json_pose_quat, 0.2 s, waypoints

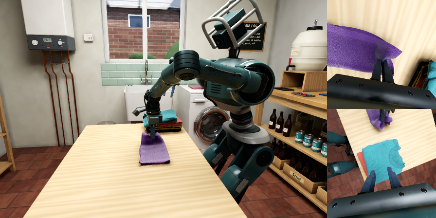R 312 -216 1010, 25 26 -93, 97 -12 22, 34. L 432 30 849, 0 -9 -100, -1 -100 9, 6. Base. Camera 522 937 1230, -15 -95 -26, -99 15 1
{"right": {"position": [0.312, -0.216, 1.010], "rotation": [0.012, -0.727, -0.662, -0.181], "gripper": 0.034}, "left": {"position": [0.432, 0.030, 0.849], "rotation": [0.043, 0.999, -0.003, 0.002], "gripper": 0.006}, "base": [0.000, 0.000, 0.000]}

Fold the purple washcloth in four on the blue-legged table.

{"right": {"rotation": [0.011, -0.730, -0.661, -0.176]}, "left": {"position": [0.430, 0.081, 0.889], "rotation": [0.118, 0.993, -0.004, 0.000], "gripper": 0.000}}
